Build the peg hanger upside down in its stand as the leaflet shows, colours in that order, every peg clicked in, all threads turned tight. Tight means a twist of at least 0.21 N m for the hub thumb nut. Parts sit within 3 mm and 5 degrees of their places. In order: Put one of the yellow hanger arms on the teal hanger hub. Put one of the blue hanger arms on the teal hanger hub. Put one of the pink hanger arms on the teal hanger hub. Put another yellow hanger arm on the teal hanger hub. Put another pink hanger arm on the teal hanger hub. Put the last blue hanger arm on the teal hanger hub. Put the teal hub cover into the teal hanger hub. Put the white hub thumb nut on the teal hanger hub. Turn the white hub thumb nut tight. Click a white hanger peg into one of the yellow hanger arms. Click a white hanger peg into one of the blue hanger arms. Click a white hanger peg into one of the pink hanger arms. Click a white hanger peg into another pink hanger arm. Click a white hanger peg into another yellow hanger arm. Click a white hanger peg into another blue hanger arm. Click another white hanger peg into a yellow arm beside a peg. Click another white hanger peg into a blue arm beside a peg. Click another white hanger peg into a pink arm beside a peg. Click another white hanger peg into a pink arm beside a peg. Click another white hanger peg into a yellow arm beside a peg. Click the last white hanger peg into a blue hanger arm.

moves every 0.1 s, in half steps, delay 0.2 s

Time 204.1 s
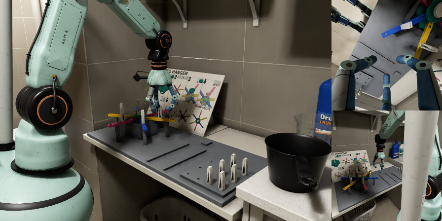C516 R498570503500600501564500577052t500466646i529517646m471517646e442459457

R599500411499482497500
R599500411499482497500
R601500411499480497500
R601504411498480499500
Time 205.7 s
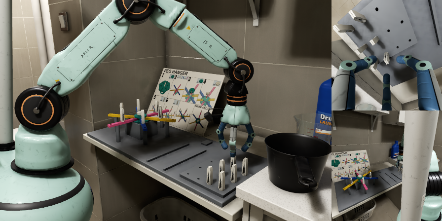C516 R552590453500600500532500595052t500466646i529517646m471517646e480480448

hold
R500518500500498500500t500511500i491495500m510495500
R500534500500494500500
R500536500t500512500i491495500m510494500
R500530500t500512500i490494500m510494500
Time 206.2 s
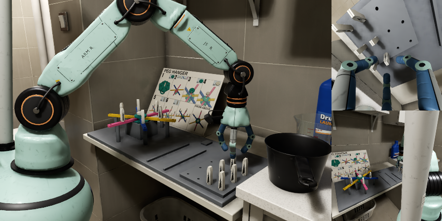C516 R552594453500600500530500595038t500473647i524514646m477514646e481482448

R497518501t500512500i491495500m510494500
R497508501t500505500i491495500
R500504500t500505500i496498500
Rt500500499i496498500m500500499
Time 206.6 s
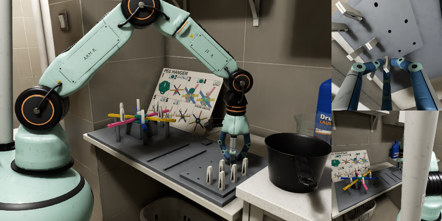C516 R552598454500600500530500595015t500486647i514508646m487508647e483483448

Rt500507497i495497497m507496496
Rt500511494i488493492m514491491
R500498500t500512494i488493492
R500490500t500511495
